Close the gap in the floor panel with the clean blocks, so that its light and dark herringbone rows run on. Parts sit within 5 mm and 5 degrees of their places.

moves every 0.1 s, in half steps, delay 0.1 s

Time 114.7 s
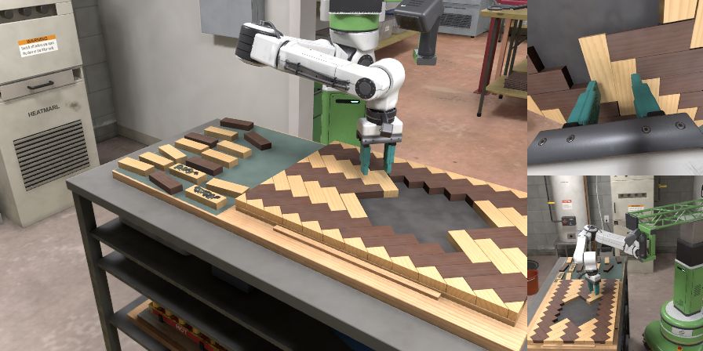C527 R564634523500600499401500487047e495566563

R403486559500488500500
R401490565500486500500
R405492571502486501500
R407494575502488501500
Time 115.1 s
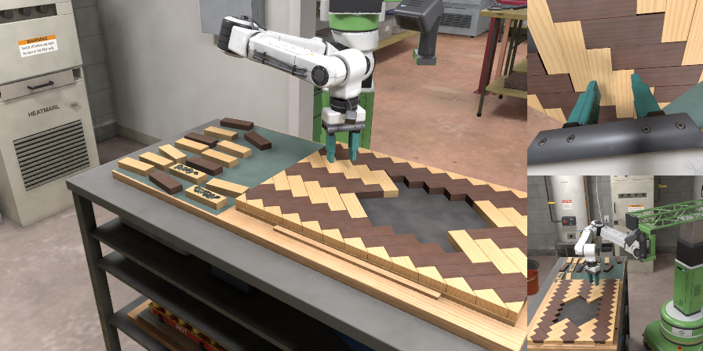C527 R545632535500600499403500478047e482565585

R411494577502488501500
R414496581500488500500
R418498585500486500500
R420502589502486501500
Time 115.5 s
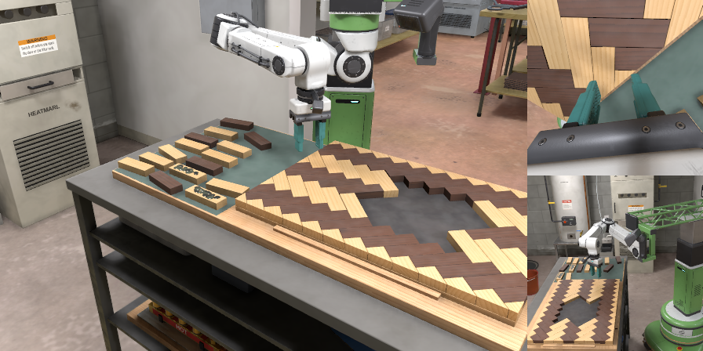C527 R526631551500600499405500469047e475568613

R424504591502488501500
R427506593502488501500
R428506595500488500500
R432508597500486500500
